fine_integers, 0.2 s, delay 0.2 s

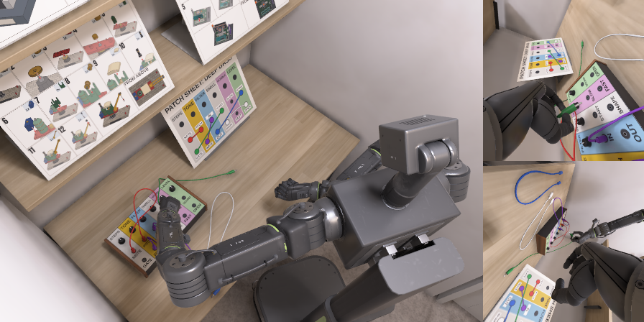R 336 123 980, 88 32 -36, -33 94 3, 12, tips 14 22 90, 14 57 92, 6 37 62, -9 33 56, -18 33 50. L 355 527 969, 28 36 -89, -80 61 0, 0, tips 16 -29 90, 15 -47 92, 6 -38 53, -9 -35 47, -18 -35 42. Base. Camera -187 516 2187, 46 -21 -86, -32 -95 6
33594,12347,97986,-3058,19257,2570,1201,1404,2216,9044,1424,5673,9166,570,3683,6175,-858,3349,5554,-1777,3334,4994,35506,52670,96887,-12024,24260,2817,35,1587,-2911,9020,1549,-4655,9167,565,-3757,5309,-884,-3542,4728,-1839,-3504,4249,0,0,0

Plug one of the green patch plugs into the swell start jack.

33520,12362,98004,-3060,19258,2560,1245,1415,2213,9029,1408,5739,9147,571,3684,6185,-864,3338,5552,-1835,3348,4919,36877,52297,97629,-10032,19254,5625,0,1778,-4972,7707,2056,-2768,7822,565,-3765,5311,-902,-3557,4722,-1804,-3506,4233,2,11,-1
